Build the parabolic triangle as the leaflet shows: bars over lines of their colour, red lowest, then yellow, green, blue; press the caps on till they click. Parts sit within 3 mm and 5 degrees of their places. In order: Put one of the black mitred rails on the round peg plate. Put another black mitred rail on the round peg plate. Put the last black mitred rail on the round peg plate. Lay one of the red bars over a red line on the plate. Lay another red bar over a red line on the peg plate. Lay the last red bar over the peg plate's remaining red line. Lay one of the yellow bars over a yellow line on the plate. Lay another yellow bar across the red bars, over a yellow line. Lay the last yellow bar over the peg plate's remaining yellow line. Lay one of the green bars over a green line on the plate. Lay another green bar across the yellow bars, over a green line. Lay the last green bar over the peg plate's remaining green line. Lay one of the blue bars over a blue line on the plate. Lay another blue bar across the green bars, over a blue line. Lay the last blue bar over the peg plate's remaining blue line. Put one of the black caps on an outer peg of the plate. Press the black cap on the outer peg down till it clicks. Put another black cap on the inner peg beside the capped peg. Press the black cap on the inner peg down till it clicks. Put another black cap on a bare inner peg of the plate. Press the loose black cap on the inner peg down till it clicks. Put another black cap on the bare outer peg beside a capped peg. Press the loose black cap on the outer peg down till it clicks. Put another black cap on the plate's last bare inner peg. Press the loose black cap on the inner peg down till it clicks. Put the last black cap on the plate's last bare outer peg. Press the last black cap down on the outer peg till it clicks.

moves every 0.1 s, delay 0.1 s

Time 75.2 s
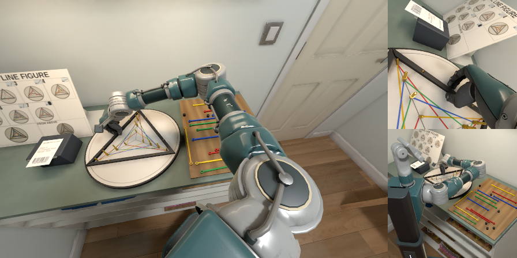C551 R409622342496600501405496532016t515530624i523561625m506560625r490540559l479538554e515558345 E455551

R501500498
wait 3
R500489499t500499501
R500480498
R500482498t500502501i500501500m500503500r500500502l500500501
R500492498t500503500i500502500r500500504l500500502
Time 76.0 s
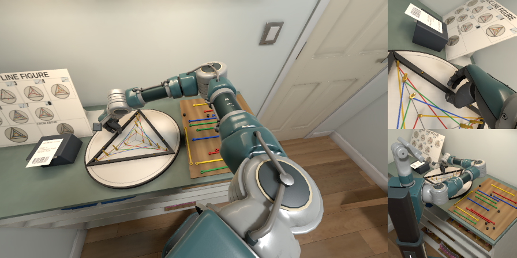C551 R409618342496600501405496532017t515528624i523561625m506560625r490540559l479538554e516556345 E455551

Rr500499504l500501504
Rr500500502
R500500499r500500502l500500501
Rt499496501i500507502m500497498
Rt499483502i498521503m499486486
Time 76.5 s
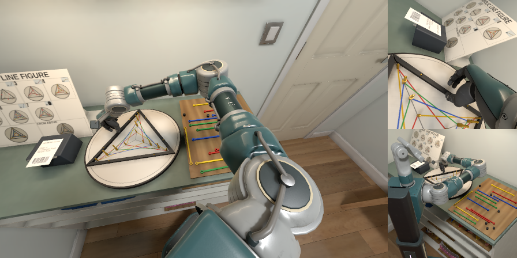C551 R409616342496600501405496531017t515531624i523563625m506563625r491540563l479538558e516555345 E455551

Rt500468501i498534501m499482468r500500502l501500500
Rt500463498i494534497m500486458l500501501
Rt500473496i494523495m501494468
Rt500486497i494510497m501499485r499501501
Rm501499494l500500501
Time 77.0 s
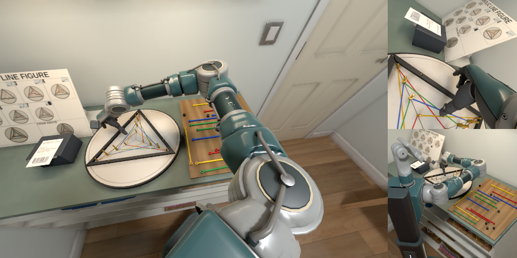C551 R409616342496600501405496531068t515490624i517604624m506543580r491540565l479539559e516555345 E455551

Rm500501496
hold
hold
R509497502500502499500t500502501i500493502
R520495506500505499500t500508502i500487502e517493503
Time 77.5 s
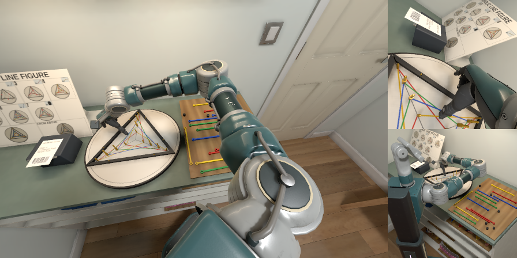C551 R409616342496600501405496532072t515488623i515605624m506544575r490540566l478539559e516555345 E455551

R535494511500509499500t500512501i500484498
R547494515499512499500t500513501i500488495
R553495517499513499500i500490488
R554496518499513499500i501489485
R554500517499514498500t500501497i501490488e546498493
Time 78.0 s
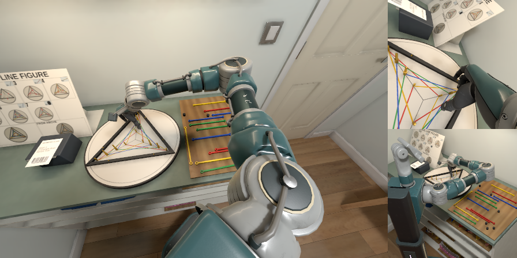C551 R430613349498600501412497548045t515504626i515583617m506544575r490540566l478539559e532553346 E455551

R554502518499514498500t500505493i501490494e545498492
R553502517499514498500t500509486i501491498e544499489
R554502518499514498500t501511484i502489500e544501487
R554502518499513498500t501510488i501495500
R554503518499513498500t501510494i500495500
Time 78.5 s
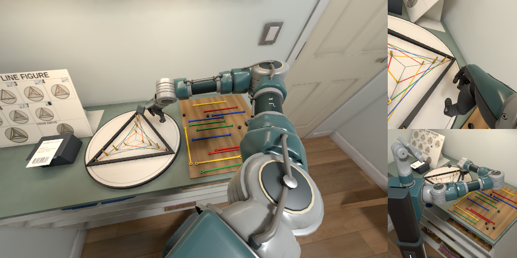C551 R458615359500600500427501568025t516515610i518567608m506544575r490540566l478539559e556553341 E455551

R554503517499514499500t501510498i500496500
R554502518499514499500t501511499
R554503518499513499500t501508500
R554504518499513498500t500501499i500497498
R554504517499514499500t501505497i502490495m500500497r500500498l501500498
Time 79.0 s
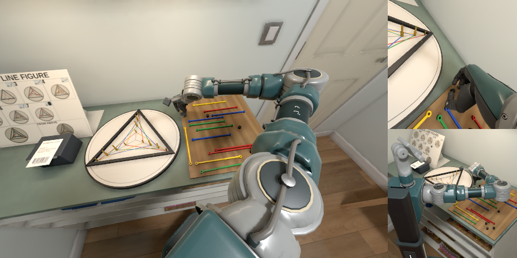C551 R485617369502600497445503584009t517529607i518562608m506544574r490540566l478539559e576554330 E455551

R554503518499514499500t500501500i500499500m500499500r501500500l501500500
R554503518499514499500t500503501i499502502m500500501r500500501
R554504518499514499500t500501501r500500501l500500501e521501477
R554504518499514499500e519502478
R554505518498513499500i500501500
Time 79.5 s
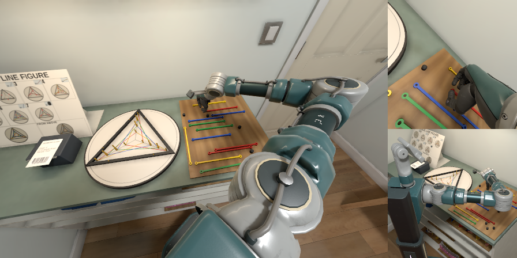C551 R513618379502600495468506595005t517532606i518561608m506544575r490540566l479539559e590553318 E455551

R553505518498513500500
R551505516499513500500
R540505512500511500500
R526505508500507499500
R513503504
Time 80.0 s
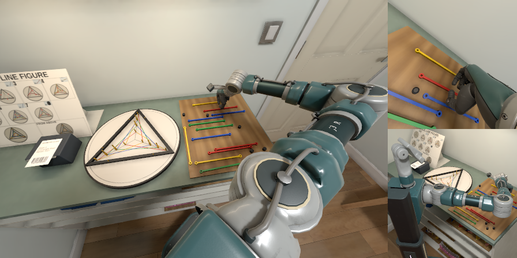C551 R537621388501600492489508599005t518532606i518562608m506544575r490540566l479539559e597553309 E455551

R504501501500501500500
hold
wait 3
R499499498
R499498499
R499498499
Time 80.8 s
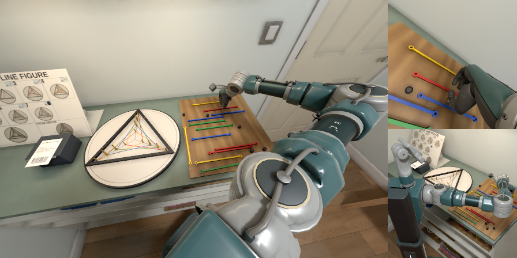C551 R539621388501600492490508599005t518532606i518562608m506544575r490540566l479539559e597552308 E455551

hold
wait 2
R500506498500500499500
R501513497
R501515498
R500512499
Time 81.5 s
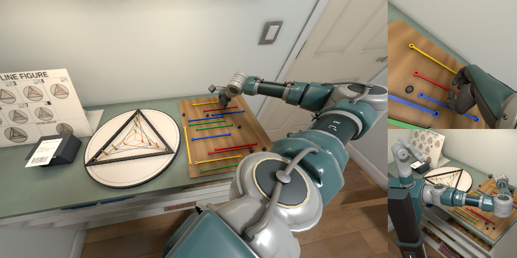C551 R539624388502600492490509599005t518532606i518562608m506544575r490540566l479539559e597552309 E455551

R499509499
R500506498
R500503499
hold
hold
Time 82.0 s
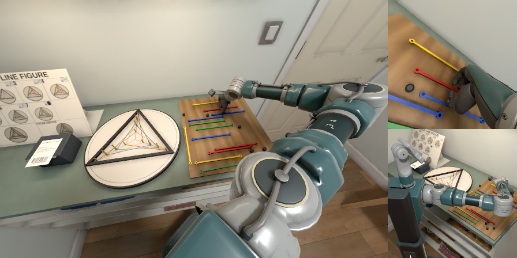C551 R539628388501600492490508599005t518532606i518561607m506544575r490540566l479539559e596552310 E455551

hold
Rt500505501i500496501
hold
Rt500504500
R500502497i501495500
Ri501495500
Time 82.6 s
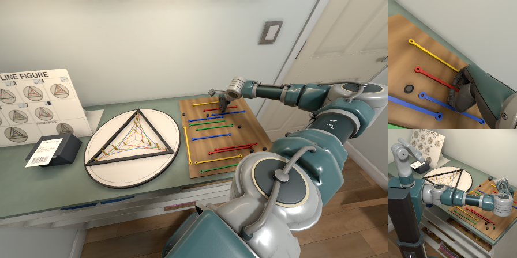C551 R539628389501600492490508599000t518537607i518559608m506544575r490540566l479539559e596552310 E455551

Rt500501500i501495500
Rt500502500i500495500
Rt500498500i500499500
Rt501505496i501494496m500500498r500500499l500500499
Rt502512492i503488492m500500497r500500497l501500497
Rt502517489i503484489m500500497
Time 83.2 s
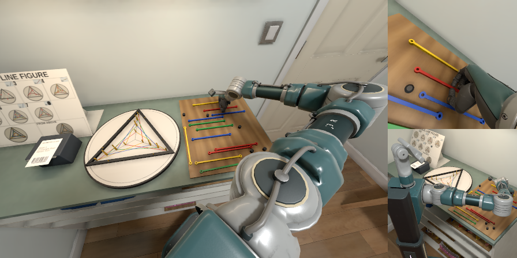C551 R539628388501600492490508599000t518538605i519555607m506544574r490540566l479539559e596552310 E455551

Rt502516491m500500497r500500497l501501497
Rm500500497r500500497l501500497
Ri503484490m500500497l500500498
Rm500500497r500500497l500500498
Rm500500497r500500497l500500498
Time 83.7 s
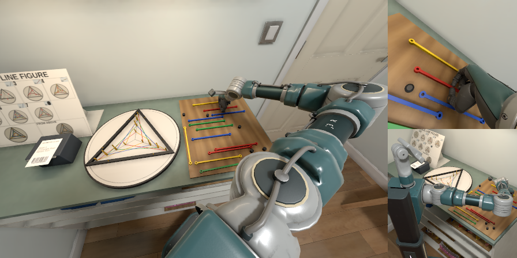C551 R539628388501600492490508599000t518538605i519555607m506544569r490540561l479539555e596552310 E455551

hold
Rt502516490m500500498l501499501
hold
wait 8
R500499498
R500496498
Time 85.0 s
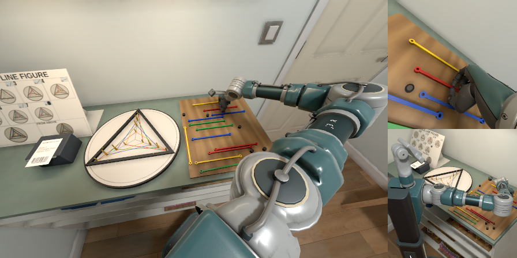C551 R539628388501600492490508599000t518538605i519555607m506544565r490540559l479538554e596552310 E455551

R500492498
R499488499
R499486498
R500485498
R500486499
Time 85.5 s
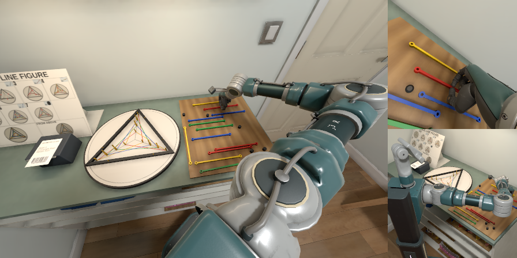C551 R539624388502600492490508599000t518538606i519555608m506544565r490540559l479538554e597552309 E455551

R500488499
hold
R500497499
hold
hold
R491497495500498500500
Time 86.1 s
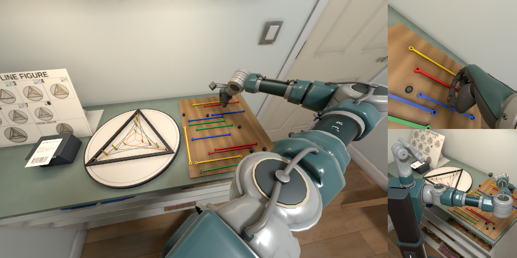C551 R539620388502600492490508599000t518538606i519555608m506544565r490540559l479538554e598552308 E455551

R480494490501497500500
R465493482502495501500
R455493477502493501500
R449494474502491501500
R448494474502491500500
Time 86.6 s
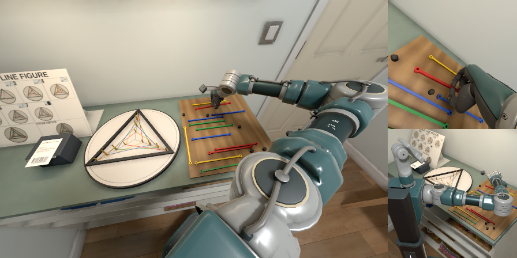C551 R524617381501600494482506598000t518538606i519555608m506544565r490540559l479538554e596552311 E455551

R448495474502492501500
R448495474502492501500
R448495473502491501500
R448495473502491501500
R449496473502491501500
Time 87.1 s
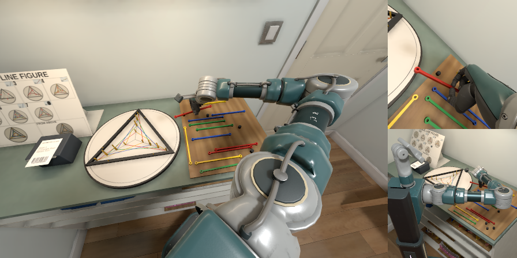C551 R498615368501600498467502594000t518538606i519555608m506544565r490540559l479538554e587553321 E455551

R449496474501491501500
R449496474502492502500e466503525
R448496473502492502500e462500525
R449496473502491502500e460501522
R449496474502491501500
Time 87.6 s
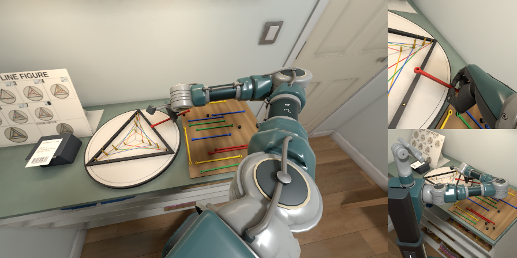C551 R471613355498600501453498588000t518538606i519555608m506544565r490540559l479538554e569555335 E455551

R449497474502492502500
R449497473502492502500
R449497473502491502500
R449497474502491502500e449501509
R449499473502492502500e450501507
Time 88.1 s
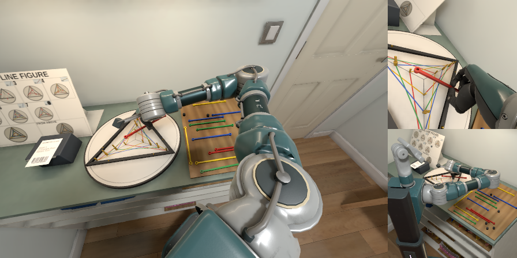C551 R446612342495600504440494580000t518538606i519555608m506544565r490540559l479538554e545558344 E455551

R449500473502492502500e451503504
R450502474501491502500e452506500
R453502476501492502500e455506497
R464504481501494502500e465504496
R477505487501496502500e477504496
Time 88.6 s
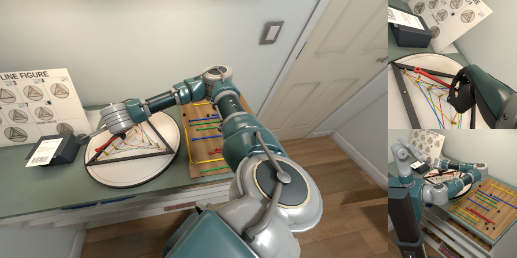C551 R421613329492600505430491571000t518538606i519555608m506544565r490540559l479538554e520559345 E455551

R489503493e490503498
R496501496e496503499
hold
hold
hold
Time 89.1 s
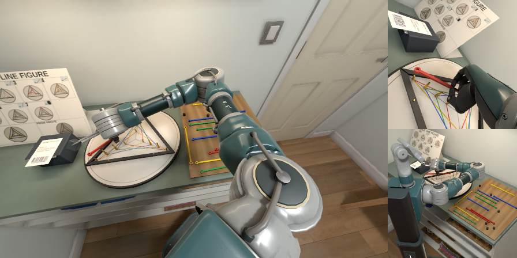C551 R416614327490599505428490569000t518538606i519555608m506544565r490540559l479538554e514560345 E455551

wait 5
R500501499
R500503499
R500507498501500499500
R500510498
R500513498
R500513499
